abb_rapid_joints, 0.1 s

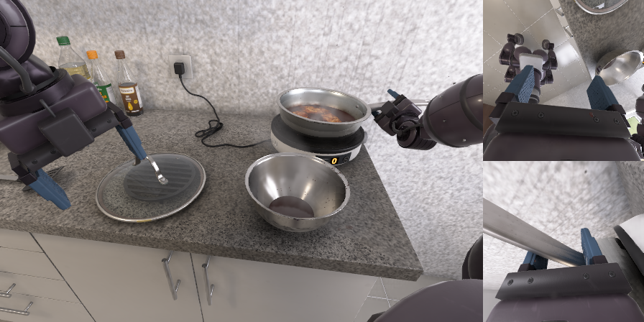R joints 51 106 -94 84 -45 -53 -64, 510 -830 1043, 82 -57 6, 37 43 -83, 56. L joints 115 44 -81 110 -72 70 -85, 502 -61 1150, 0 -23 -97, 10 -97 23, 92. Torso joints 217. Camera 188 -52 1343, 65 -49 -58, -60 -80 0
T_ROB_R: MoveAbsJ [50.7,105.7,-93.7,84.2,-44.8,-53.3,-64.5], vmax, fine, tool0;
T_ROB_R: g_MoveTo 56.1;
T_ROB_L: MoveAbsJ [115.1,43.5,-80.9,109.6,-71.7,69.6,-85.3], vmax, fine, tool0;
T_ROB_L: g_MoveTo 91.8;
Set_torso [216.6];

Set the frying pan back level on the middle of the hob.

T_ROB_R: MoveAbsJ [50.5,105.4,-93.7,84.4,-45.0,-53.4,-63.4], vmax, fine, tool0;
T_ROB_R: g_MoveTo 52.5;
T_ROB_L: MoveAbsJ [115.2,43.7,-80.8,109.6,-71.5,69.9,-85.4], vmax, fine, tool0;
